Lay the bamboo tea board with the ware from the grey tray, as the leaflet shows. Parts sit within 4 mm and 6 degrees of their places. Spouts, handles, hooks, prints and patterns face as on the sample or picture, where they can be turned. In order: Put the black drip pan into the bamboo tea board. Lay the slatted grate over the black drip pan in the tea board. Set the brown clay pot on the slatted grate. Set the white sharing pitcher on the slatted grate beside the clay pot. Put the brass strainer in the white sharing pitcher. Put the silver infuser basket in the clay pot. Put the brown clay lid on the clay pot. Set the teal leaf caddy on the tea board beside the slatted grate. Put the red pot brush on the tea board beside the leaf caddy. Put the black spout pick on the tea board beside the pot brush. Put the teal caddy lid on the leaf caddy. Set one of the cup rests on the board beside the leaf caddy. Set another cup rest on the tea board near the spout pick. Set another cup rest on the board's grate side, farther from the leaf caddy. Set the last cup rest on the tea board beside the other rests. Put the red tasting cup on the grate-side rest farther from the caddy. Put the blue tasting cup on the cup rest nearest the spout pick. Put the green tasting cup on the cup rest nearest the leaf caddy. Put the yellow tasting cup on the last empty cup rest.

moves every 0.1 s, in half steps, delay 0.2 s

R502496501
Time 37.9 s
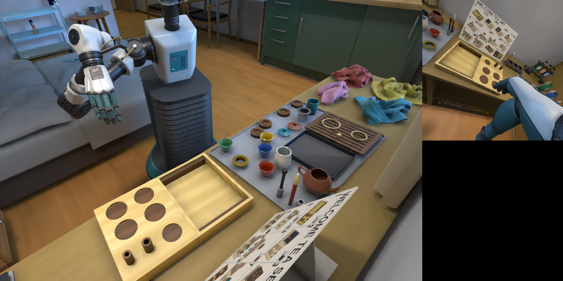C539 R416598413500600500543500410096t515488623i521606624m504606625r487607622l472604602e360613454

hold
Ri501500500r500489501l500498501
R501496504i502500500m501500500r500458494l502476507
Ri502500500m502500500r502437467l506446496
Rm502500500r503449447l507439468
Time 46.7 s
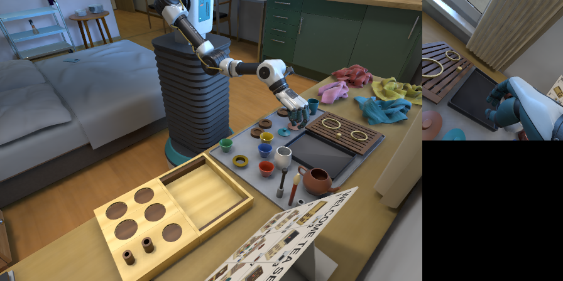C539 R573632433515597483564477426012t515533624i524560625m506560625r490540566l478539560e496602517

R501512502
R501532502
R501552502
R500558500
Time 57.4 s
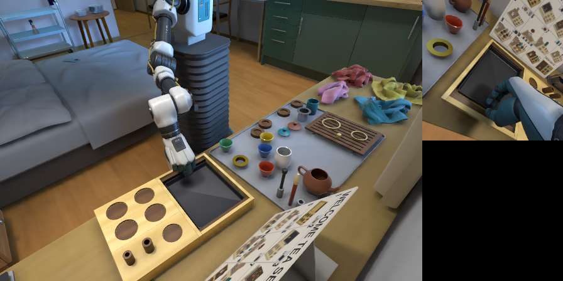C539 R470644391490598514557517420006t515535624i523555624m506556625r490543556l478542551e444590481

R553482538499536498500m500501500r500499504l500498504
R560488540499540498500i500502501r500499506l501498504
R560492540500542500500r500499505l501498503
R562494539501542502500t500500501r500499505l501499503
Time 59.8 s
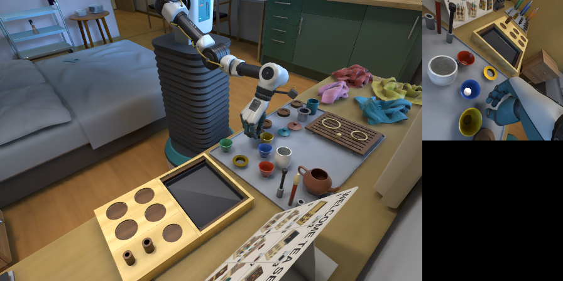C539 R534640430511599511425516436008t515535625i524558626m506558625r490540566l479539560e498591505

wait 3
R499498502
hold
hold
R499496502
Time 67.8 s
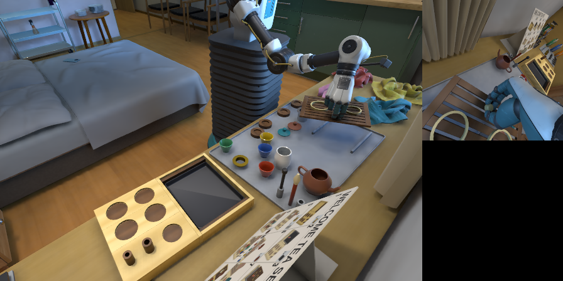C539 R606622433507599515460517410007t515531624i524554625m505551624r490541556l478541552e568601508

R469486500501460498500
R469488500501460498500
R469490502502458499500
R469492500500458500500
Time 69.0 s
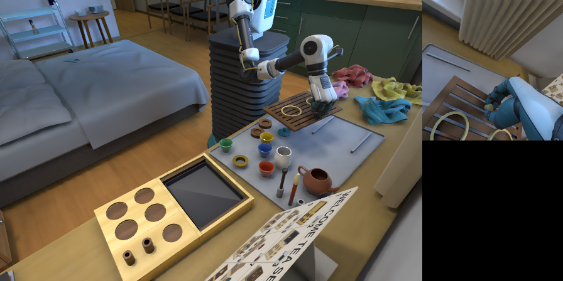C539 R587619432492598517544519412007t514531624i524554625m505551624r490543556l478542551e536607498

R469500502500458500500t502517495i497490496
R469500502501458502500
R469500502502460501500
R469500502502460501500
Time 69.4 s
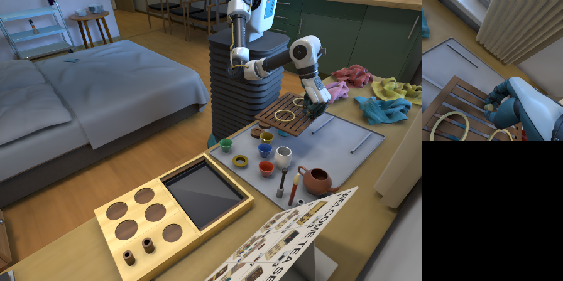C539 R581620432487598514567519429007t514531624i524554625m505551624r490543556l478542551e523604495

R469500500500458500500
R469502500500458500500
R468502502500458500500
R468502502501460502500
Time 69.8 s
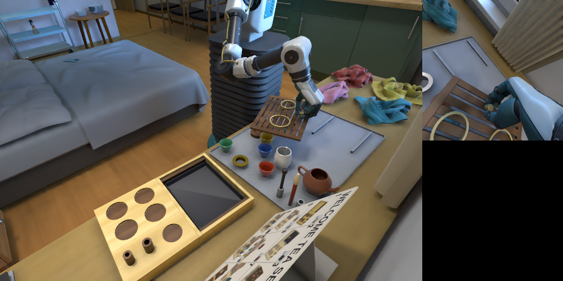C539 R574621432482598511585521451007t514530624i524554625m505551624r490543556l478542551e512598491

R469502502501460502500
R469504502501460502500
R469504502501458502500
R468504502501458502500
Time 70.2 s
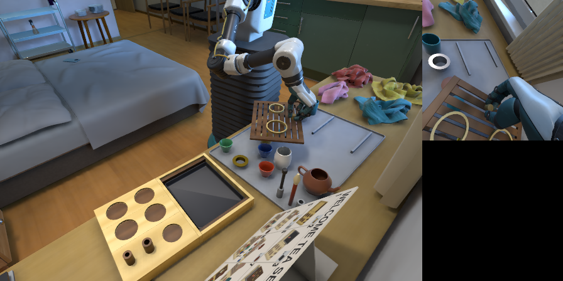C539 R568622431480598505595521478007t514530624i524554625m505551624r490543556l478542551e504593489

R468504502500458500500i497489495m500496497
R468504502498458501500
R468504502499458502500
R468506502499460502500i497490496
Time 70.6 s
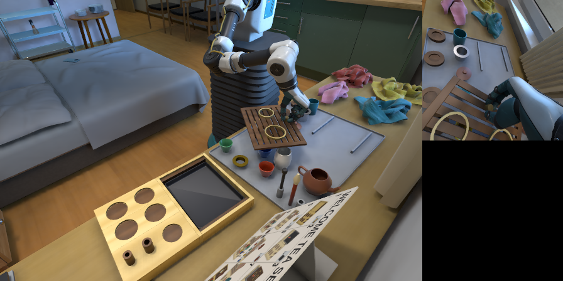C539 R561624431479598499597521506007t514530624i524554625m505551624r490543556l478542551e501589488

R468506502499458502500
R468506502499458502500
R469506502499460502500
R472504503501464502500
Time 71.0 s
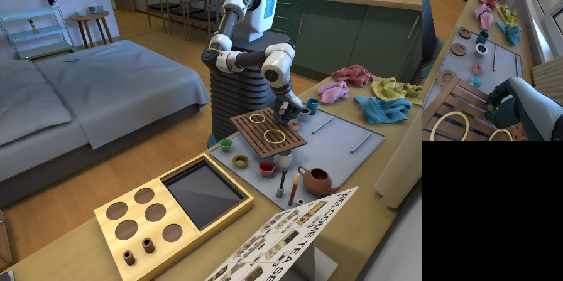C539 R555626430479597492591522534007t514531624i523554625m505551624r490543556l478542551e499587487

R478502504501474502500
R486500504500484500500
R495498503498492501500
hold
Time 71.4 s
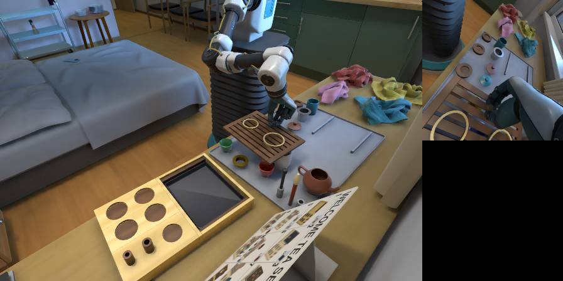C539 R550628430481597487580523555007t514531624i523554625m505551624r490543556l478542551e500587487

hold
hold
B500498500
B499494500
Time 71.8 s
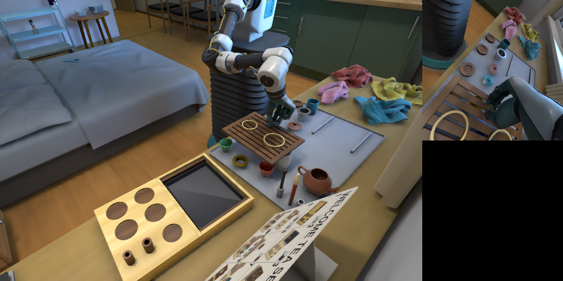C539 R549628430482597486578523558007t514531624i523554625m505551624r490543556l478542551e500587487

B498488500
B497481500
Rt501517495m501496499 B496474500
B495467500
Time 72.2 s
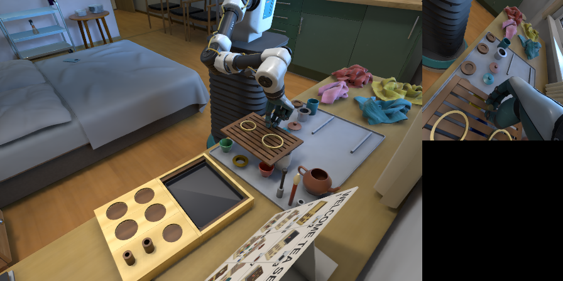C539 R547628428481597486578523558007t514531624i523554625m505551624r490543556l478542551e498587485

B495463500
B494459500
B493456500
B493454500
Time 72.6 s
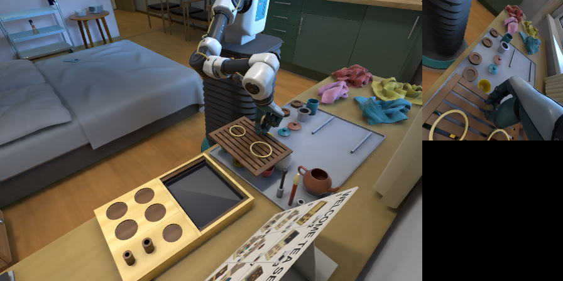C539 R535628418482597486578523558007t515530625i523555625m506551625r490543556l478542551e488587476

B493453500
B493453500
B493454500
B493455500
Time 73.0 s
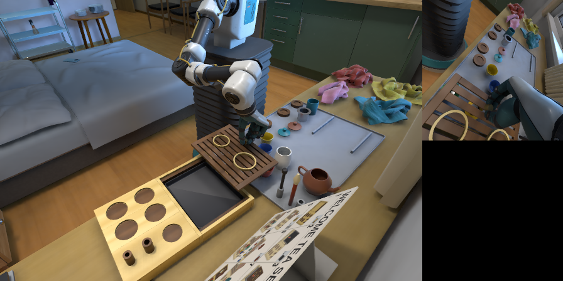C539 R520628405482597486578523558007t515530625i523555625m506551625r490543556l478542551e473587463

B494457500
B494461500
B495466500
B496471500
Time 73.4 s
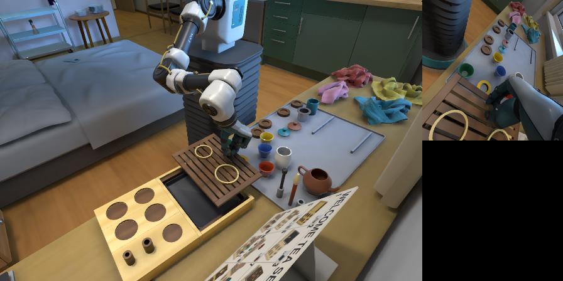C539 R506628392482597486578523558007t515530625i523555625m506551625r490543556l478542551e459587450

B497478500
B497484500
Rt499517495m500497498 B498490500
hold
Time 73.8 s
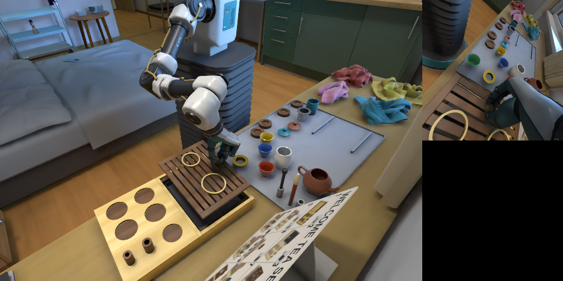C539 R497628384482597486578523558007t515530625i523554625m506551625r490543556l478542551e449587441

hold
hold
hold
hold
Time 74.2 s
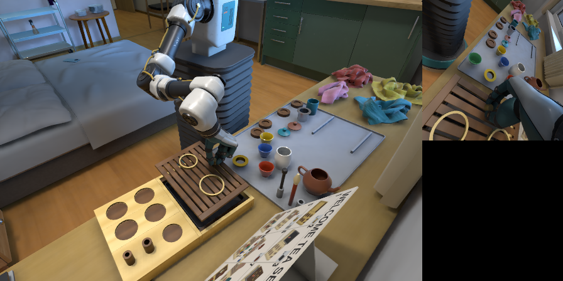C539 R496628383482597486578523558007t514531625i523555625m506551625r490543556l478542551e447587440

hold
hold
hold
R501518504495504497500
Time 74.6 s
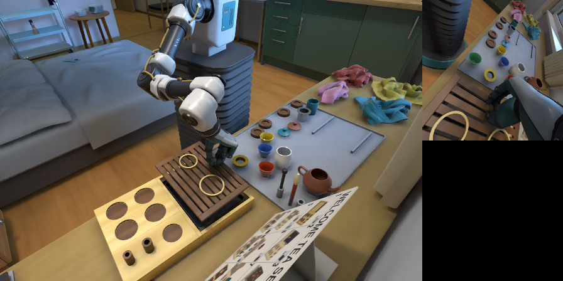C539 R496628383482597486578523558007t514531625i523555625m506551625r490543556l478542551e447587440

R501540502490506492500
R499554502489508488500
R499548502489508488500
R501530504492506494500
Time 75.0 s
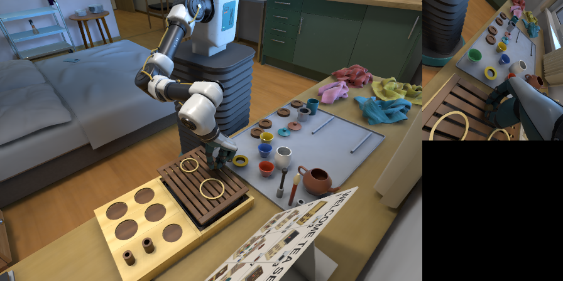C539 R496634383484597483580523555007t514531625i523555625m506551625r490543556l478542551e445587441

hold
hold
hold
R499496502
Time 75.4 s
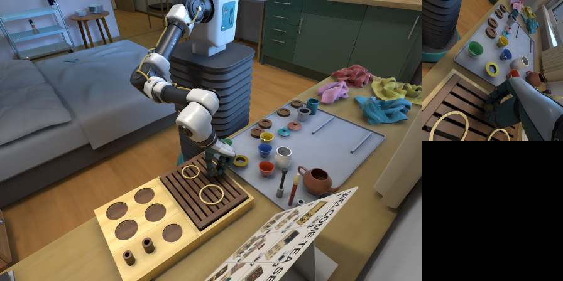C539 R496640383488597479583522551007t514531625i523555625m506551625r490543556l478542551e440588444

R499498502t501517495
R501500502499500498500
R501504502
R501508502
R501510504498498501500
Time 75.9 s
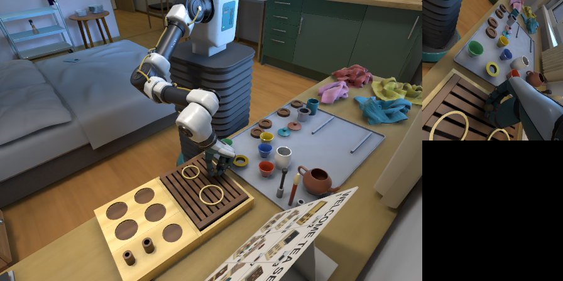C539 R497640383488597479583521551007t514531625i523555625m506551625r490543556l478542551e440588444

R501508504
hold
R499498502
hold
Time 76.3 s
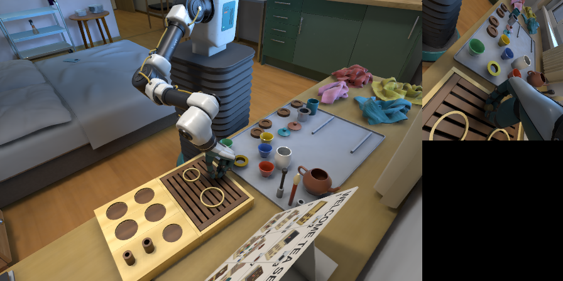C539 R497643383489597479583521552007t514531625i523555625m506551625r490543556l478542551e441589444

hold
Rt501509498i499495498m500498499
R501490502t500501500i500499500m500499500
R501478504500502500500t500498500i500502500m500502500
R503464503500504500500t500496500i500504500m500504500
R517458508502514499500t501491499i500512500m500514500r500499502l500499501
R534460512501526498500t501481499i499519500m500525500r500497503l500500503
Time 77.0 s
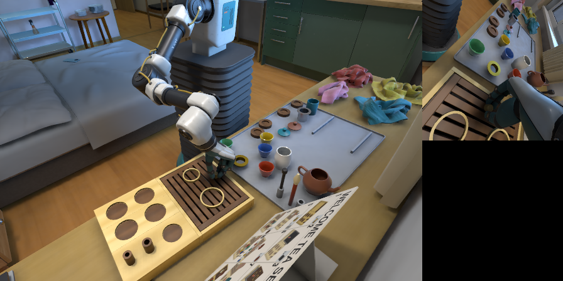C539 R497642383489597479583521552010t514529625i523555625m506552625r490543556l478542551e441589444

R547466514503536497500t501473499i500532500m500535500r500499505l500499504
R552474515503540497500t501473500i500531500m500535500r500499503l501497504
R554478515503540497500t500482500r500501505l501498505
R553480513503540497500i501512500r500499505
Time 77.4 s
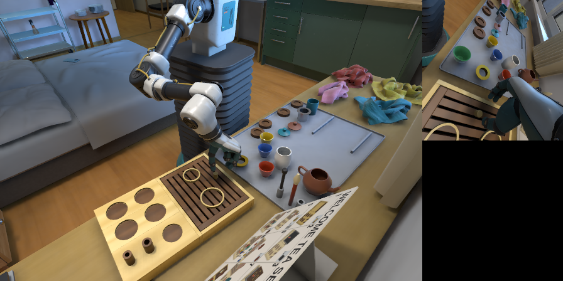C539 R502635384487597482590519538051t515511625i523576626m506577626r490541559l478541554e440587443

R553482511501542496500r500499505
R553484511501542496500i500502500r500500502l500500502
R552486509501542496500r500500501
R552486507503540495500
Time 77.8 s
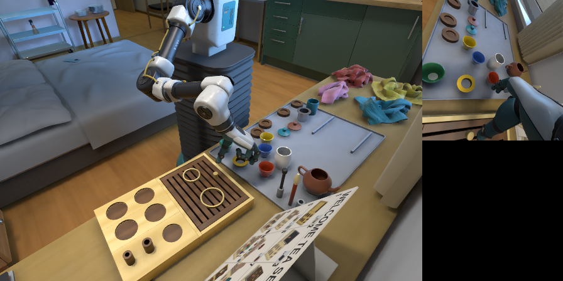C539 R513631387484598489598517511092t515493625i524600626m506600625r490540565l479539558e445593445

R553488505501540496500
R552488503501542496500
R550490503501542496500
R550490501501542496500
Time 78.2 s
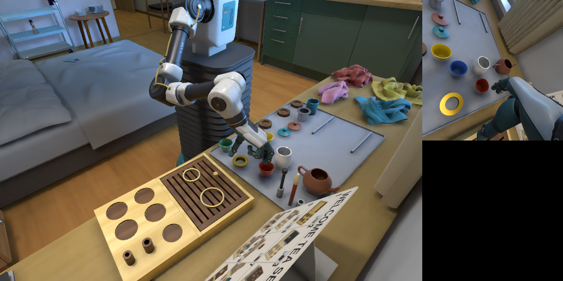C539 R524629388485599495598514483092t515493625i523600626m506600625r490540566l478539560e455601448

R550490501499540496500
R549490499499540496500
R551492497499540496500
R550492495499542496500
